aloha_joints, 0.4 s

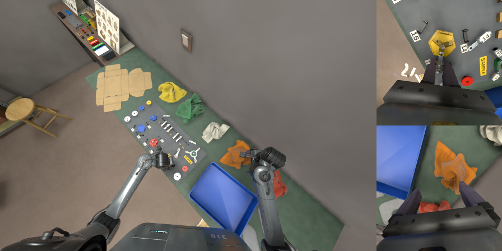R joints -19 15 -2 125 43 -110 56, 299 -330 203, 0 0 -100, 100 0 0, 94. L joints -12 14 -19 101 -59 -80 -82, 272 143 55, 0 -1 -100, 30 -95 1, 21. Torso joints 621. Base. Camera 216 4 928, 36 2 -93, 7 -100 0
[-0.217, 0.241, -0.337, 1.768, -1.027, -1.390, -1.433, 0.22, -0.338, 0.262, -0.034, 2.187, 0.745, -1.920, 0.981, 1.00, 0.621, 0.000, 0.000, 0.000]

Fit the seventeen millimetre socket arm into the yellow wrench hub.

[-0.208, 0.256, -0.357, 1.758, -1.008, -1.375, -1.429, 0.00, -0.338, 0.262, -0.034, 2.187, 0.745, -1.920, 0.981, 1.00, 0.621, 0.000, 0.000, 0.000]
